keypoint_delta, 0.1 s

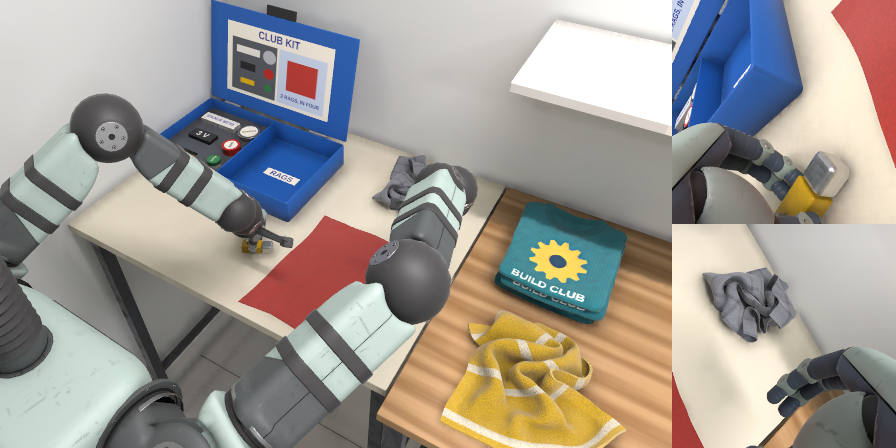R 183 739 738, -1 100 -1, 26 1 97, 33, tips 13 16 104, 20 62 105, 6 62 105, -8 34 55. L -177 834 791, -17 99 1, -9 0 -100, 18, tips 13 -24 104, 20 -54 105, 5 -54 105, -8 -34 53. Base. Camera 853, -1 70 71, 100 1 0

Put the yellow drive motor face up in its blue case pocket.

R500500500499500496501500504t500499500i500500500m500500500r500500500 L500500500501500515499500485t501489497i499506499m500505498r500500499 B500500500
